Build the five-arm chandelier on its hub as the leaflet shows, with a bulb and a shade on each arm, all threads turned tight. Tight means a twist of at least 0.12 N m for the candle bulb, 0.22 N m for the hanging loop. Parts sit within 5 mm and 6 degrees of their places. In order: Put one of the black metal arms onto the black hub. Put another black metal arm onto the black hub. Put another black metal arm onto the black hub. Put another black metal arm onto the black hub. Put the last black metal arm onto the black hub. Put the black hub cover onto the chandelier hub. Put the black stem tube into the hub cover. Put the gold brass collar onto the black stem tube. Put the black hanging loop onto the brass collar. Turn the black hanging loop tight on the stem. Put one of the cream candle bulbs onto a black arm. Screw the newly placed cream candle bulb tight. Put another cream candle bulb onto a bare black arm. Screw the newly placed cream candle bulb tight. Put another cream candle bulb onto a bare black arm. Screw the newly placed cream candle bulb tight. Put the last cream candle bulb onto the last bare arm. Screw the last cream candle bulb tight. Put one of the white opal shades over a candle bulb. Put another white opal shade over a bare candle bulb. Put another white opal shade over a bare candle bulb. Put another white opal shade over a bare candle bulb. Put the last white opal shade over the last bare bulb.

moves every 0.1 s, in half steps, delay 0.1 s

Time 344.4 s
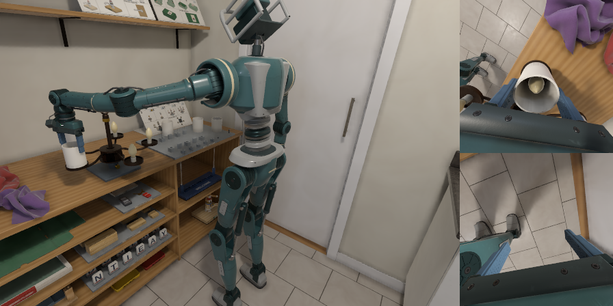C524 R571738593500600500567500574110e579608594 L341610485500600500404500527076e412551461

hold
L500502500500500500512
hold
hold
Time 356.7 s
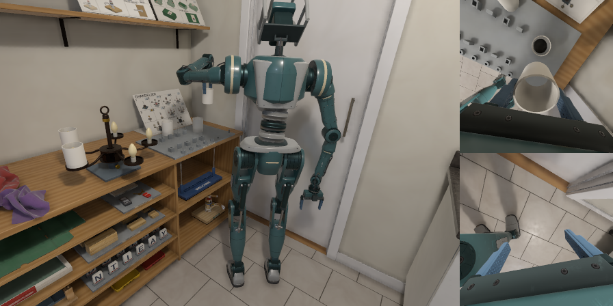C524 R635738579500600500600500507110e641608576 L458580676500600500534500594075e434545605

B496505566
B496505572
B496506577
B496506580
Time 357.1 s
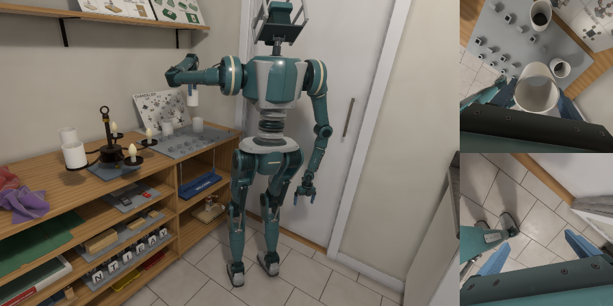C524 R627738592500600500596500526110e632608591 L434580652500600500515500599075e424545577

L500500500 B495506580
B495506582
B495506580
B496506576
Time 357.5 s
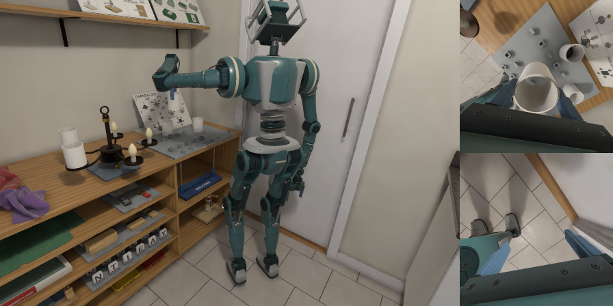C524 R613738606500600500587500549110e619608606 L412580618500600500491500600075e420545543

B496506572
B497505565
B497504559
B497504551
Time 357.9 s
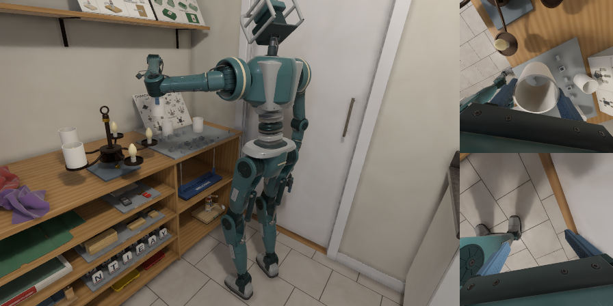C524 R599738614500600500576500565110e605608615 L399581585500600500471500596075e423545514

B497503542
B498502531
B499501520
B500501509
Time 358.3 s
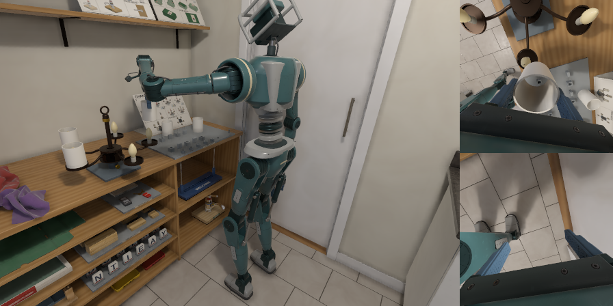C524 R591738618500600500568500574110e598608619 L396581566500600500460500592075e427545501

hold
hold
hold
hold
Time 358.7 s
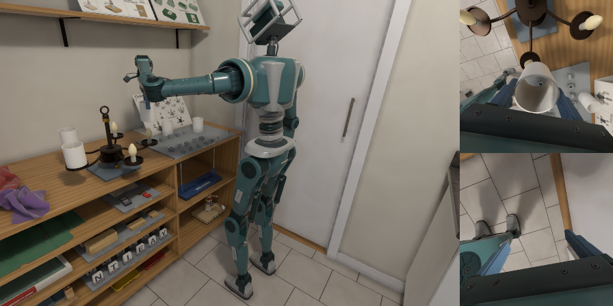C524 R590738618500600500567500574110e598608619 L396581565500600500459500591075e427545500

hold
L502506487500492500500
L502518472500484500500
L504544460500476500500
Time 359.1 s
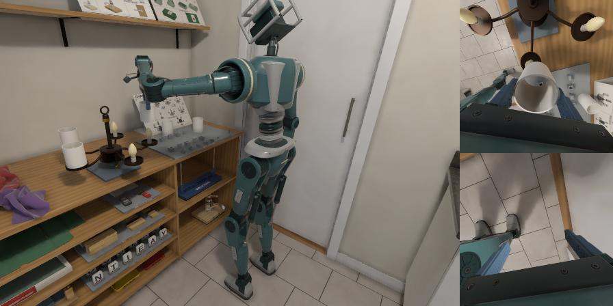C524 R590738618500600500567500574110e598608619 L396582562500600500454500589075e427546497

L502570459500474500500
L502590474501484498500
L502596492501494498500
L501576498
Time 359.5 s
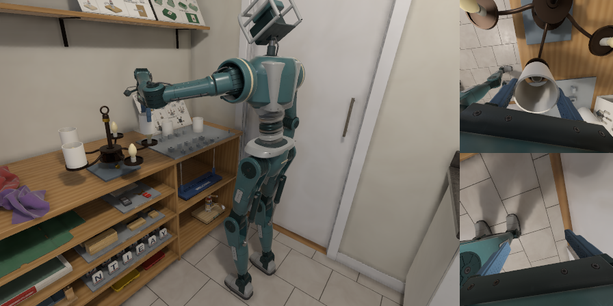C524 R590738618500600500567500574110e598608619 L396600556501600500444500583075e430551490

L500546500
L500520500
hold
L500502500
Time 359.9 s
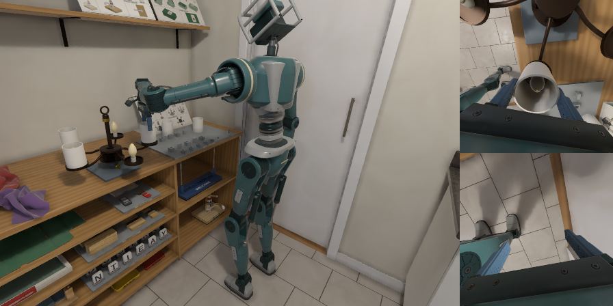C524 R590738618500600500567500574110e598608619 L396606556501600500444500583075e430554490

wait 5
L501498503
hold
hold
L500498500
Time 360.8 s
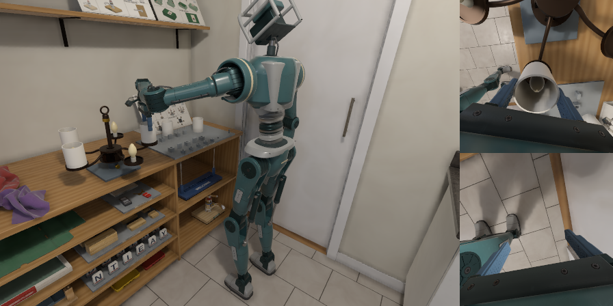C524 R590738618500600500567500574110e598608619 L396606557501600500444500583075e430554490

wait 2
L501500503
L502504505
L500508504
L499510502
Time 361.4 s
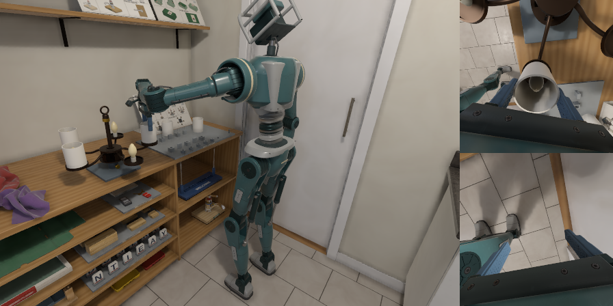C524 R590738618500600500567500574110e598608619 L397607557501600500444500583075e430554491

L500510500
L500510500
L500510500
L500510500
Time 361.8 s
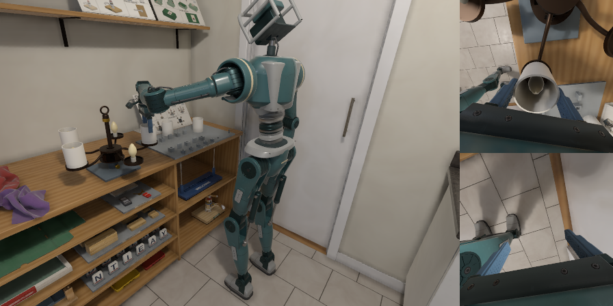C524 R590738618500600500567500574110e598608619 L396610557501600500444500583075e430555491

hold
hold
L500504500500500500514
hold
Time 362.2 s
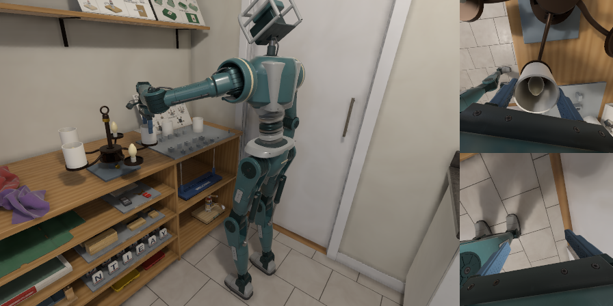C524 R590738618500600500567500574110e598608619 L396610557500600500444500583075e430555491

hold
hold
L500496500
L500488500
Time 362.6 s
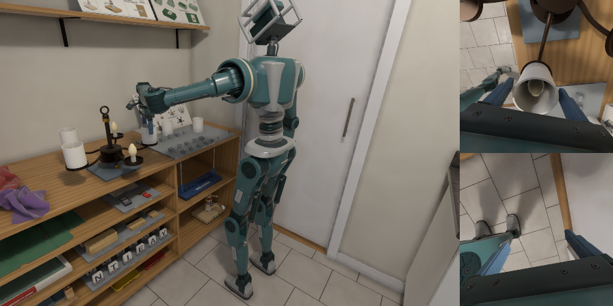C524 R590738618500600500567500574110e598608619 L396611557500600500444500583089e430555491

L500474500
L500456500
L500446500
L500452500
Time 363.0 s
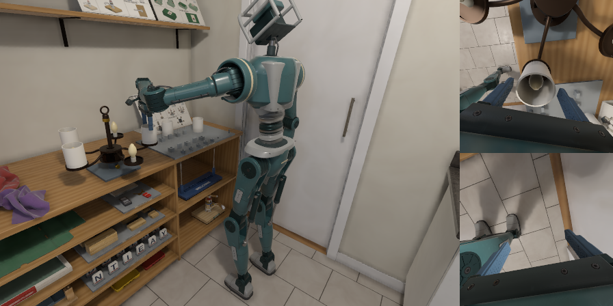C524 R590738618500600500567500574110e598608619 L396602557500600500444500583089e430553491

L500468500
L501484498
hold
hold
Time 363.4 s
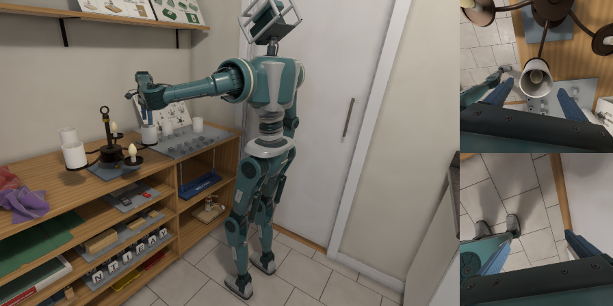C524 R590738618500600500567500574110e598608619 L397598557500600500444500583089e429551491

hold
hold
hold
L497502501
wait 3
B501500498
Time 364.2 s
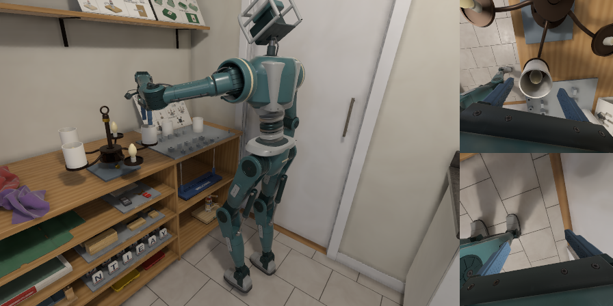C524 R590738618500600500567500574110e598608619 L396598557500600500444500583089e429551491

B505499489
B513496474
B522493457
B529491443
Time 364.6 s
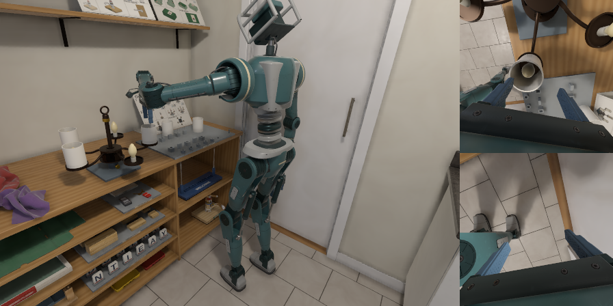C524 R592738620500600500572500569110e600608620 L395598572500600500450500586089e423551504

B532489434
B533489433
B531490437
B527491445
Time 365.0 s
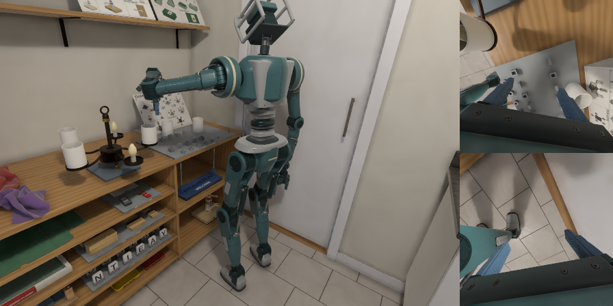C524 R599738623500600500584500554110e607608622 L397598615500600500467500595089e411551543

B520493459
L502498496 B512496475
hold
hold
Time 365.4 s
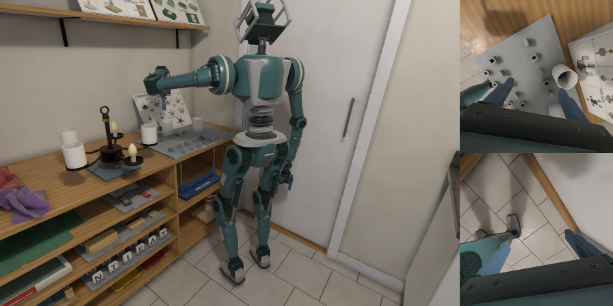C524 R603738624500600500588501547110e610608622 L400598634500600499475501597089e408551560

hold
hold
hold
hold
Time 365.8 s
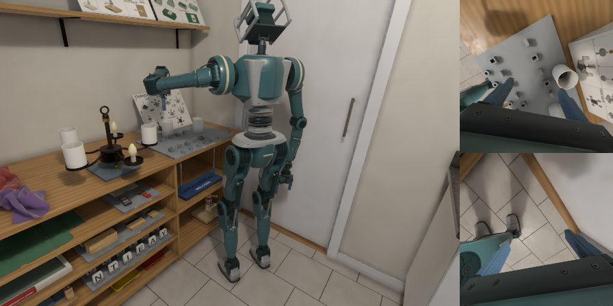C524 R603738624500600500588500547110e610608622 L400598632500600500475500597089e409551559

hold
L498506513500498500500
L498514528500496500500
L496526554500494500500
L492540576500490500500
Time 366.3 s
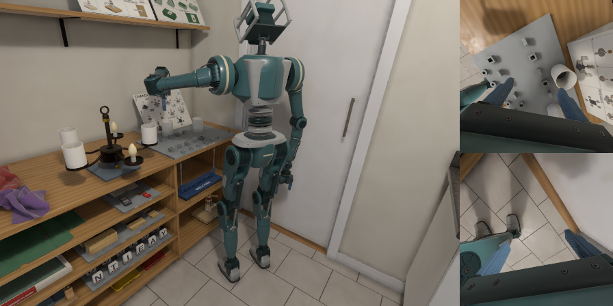C524 R603738624500600500588500547110e610608622 L399600636500600500473500596089e410553565

L490554593500488500500
L489564595500486500500
L492570585501486503500
L494572566501488503500
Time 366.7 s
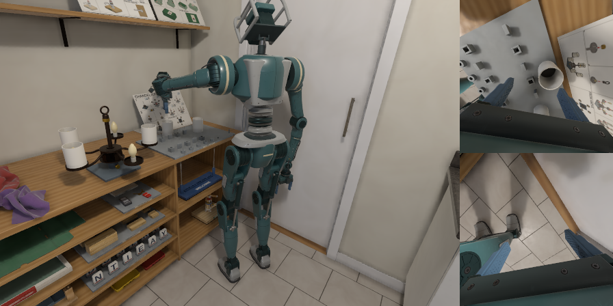C524 R603738624500600500588500547110e610608622 L397612655501600499464501593089e418557586

L495556538501490503500
L497536514
L498520504502498501500
L499510502
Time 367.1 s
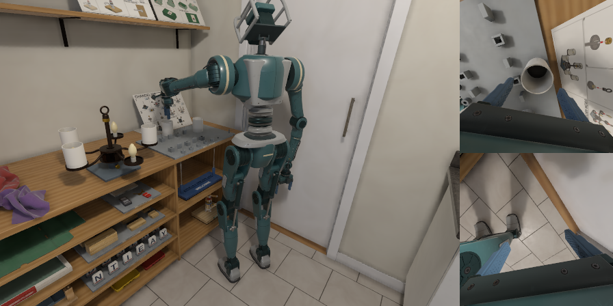C524 R603738624500600500588500547110e610608622 L396622662500600499459501591089e422559593

hold
hold
L500500500
hold
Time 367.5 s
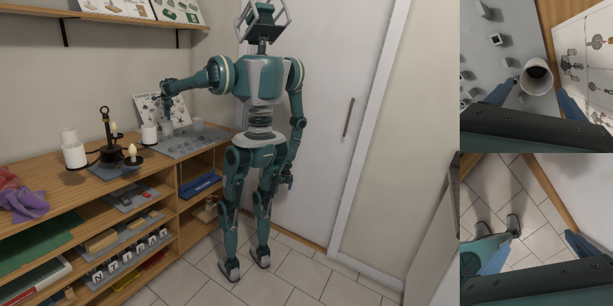C524 R603738624500600500588500547110e610608622 L396623662500600500459500591089e422559593

hold
hold
hold
L499500497
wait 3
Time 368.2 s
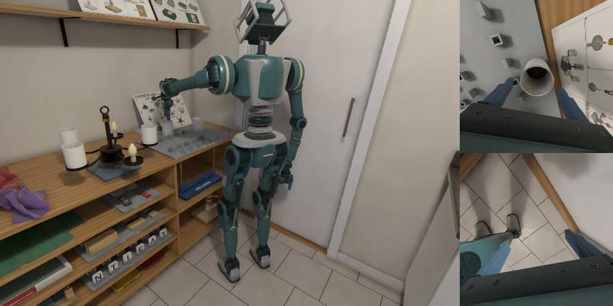C524 R603738624500600500588500547110e610608622 L396623662500600500459500591089e422560593

L498510499
L496524498500498500500
L496542498
L498552499
L499546497
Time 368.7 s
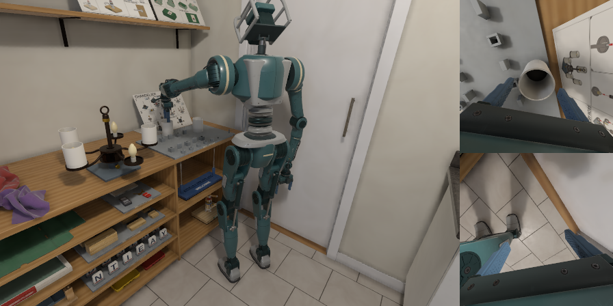C524 R603738624500600500588500547110e610608622 L396629662500600500458500591089e424562594

L500532500
L500516500
hold
hold
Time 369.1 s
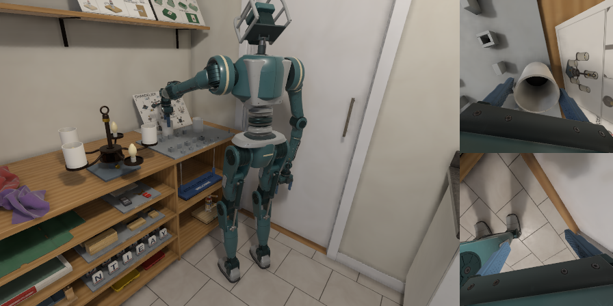C524 R603738624500600500588500547110e610608622 L396635662500600500458500591089e426564595

L500500500502500501478
hold
L498500499500500500500
hold
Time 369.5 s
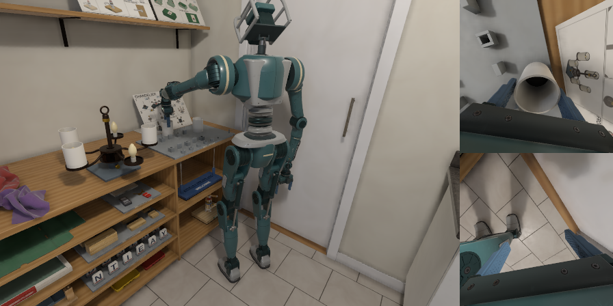C524 R603738624500600500588500547110e610608622 L396635662500600501459499591075e426564595

hold
hold
L500484500
L500462500
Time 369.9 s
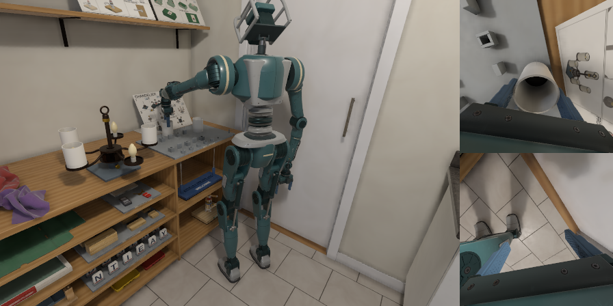C524 R603738624500600500588500547110e610608622 L396635661500600500459500591075e425564594

L495430493500498500500
L487406480500494500500
L470396456500486500500
L458404431499480497500
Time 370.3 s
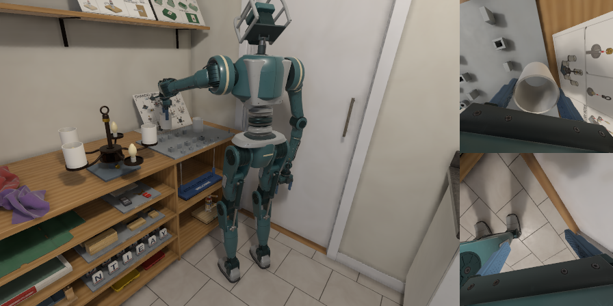C524 R603738624500600500588500547110e610608622 L393617657499600500454499589075e418557586

L445424411499474497500
L437442401500472500500
L434454392500470500500
L434458392498468499500
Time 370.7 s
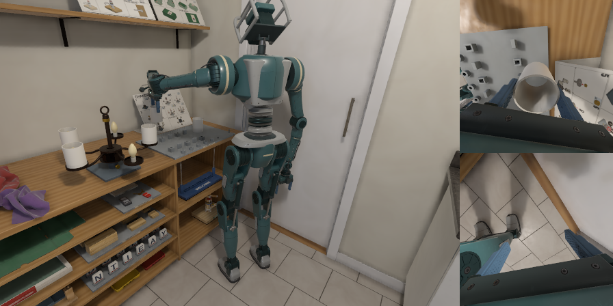C524 R603738624500600500588500547110e610608622 L380603637500600501437499578075e410552568

L433460392498468499500
L433460392500468500500
L434460392500468500500
L435458391498468499500
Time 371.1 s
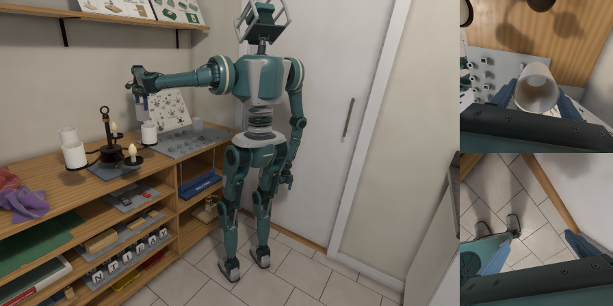C524 R603738624500600500588500547110e610608622 L367595613500600500421500561075e407547551

L434458392498470499500
L434462394500470500500
L433462392500468500500
L434466394500470500500
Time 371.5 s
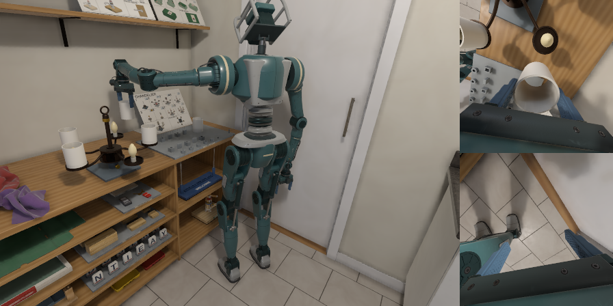C524 R603738624500600500588500547110e610608622 L353587590500600500409500541075e408542541

L447480412500476500500
L459498433499480502500
L476526462499488502500
L490554484
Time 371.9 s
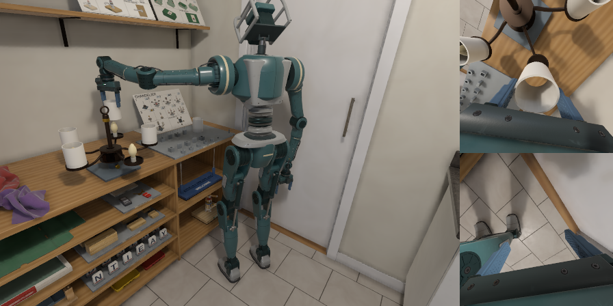C524 R603738624500600500588500547110e610608622 L344586575500600500404500527075e408541538

L499580497
L500592500
L502576501
L502546501
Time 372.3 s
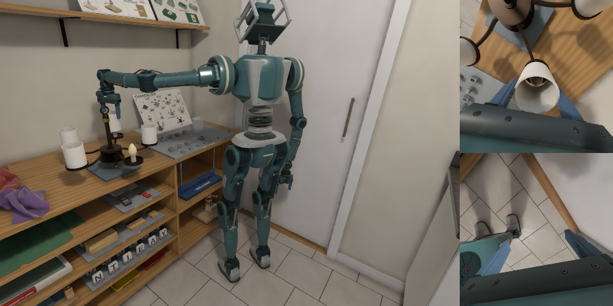C524 R603738624500600500588500547110e610608622 L344603575500600500404500528075e409545538

L500520500500498500500
L500508500
hold
hold
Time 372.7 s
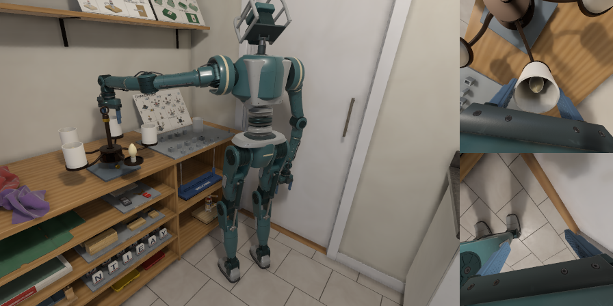C524 R603738624500600500588500547110e610608622 L344606575500600500404500527075e409546539

hold
L499500502
L499504506
L499506506
L500508504
L500510500
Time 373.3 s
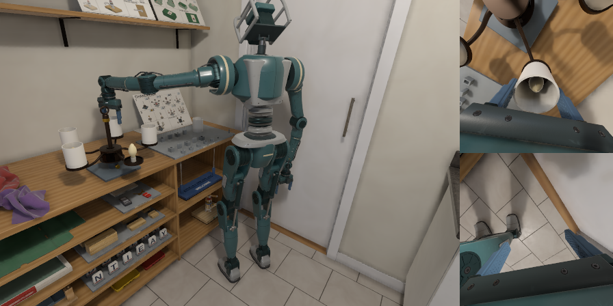C524 R603738624500600500588500547110e610608622 L343607576500600500404500527075e408547540

L500512500
L500510500
L500510500
L500508500
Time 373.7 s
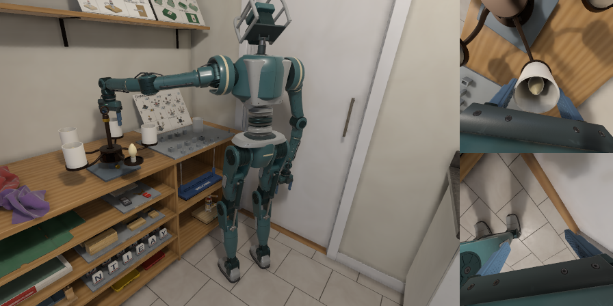C524 R603738624500600500588500547110e610608622 L343610576500600500404500527075e409548540

L500498500
hold
hold
L501500498
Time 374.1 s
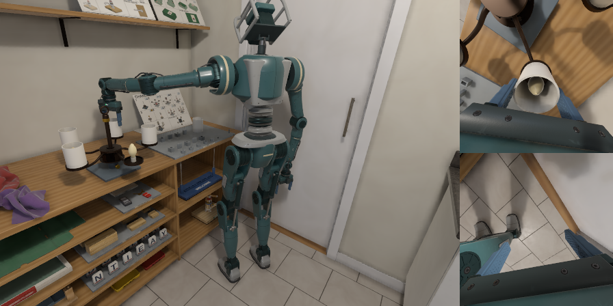C524 R603738624500600500588500547110e610608622 L343610576500600500404500527075e409548540

hold
hold
L500500500500500500513
hold
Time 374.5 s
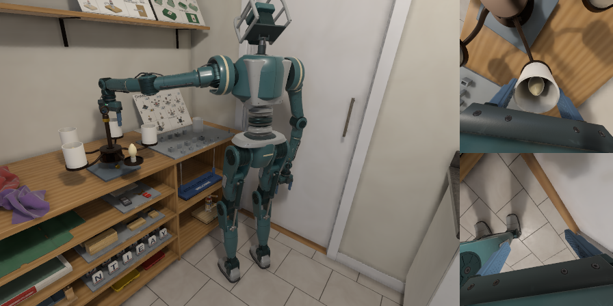C524 R603738624500600500588500547110e610608622 L343610576500600500404500527076e409548540

hold
hold
hold
hold
L500486500
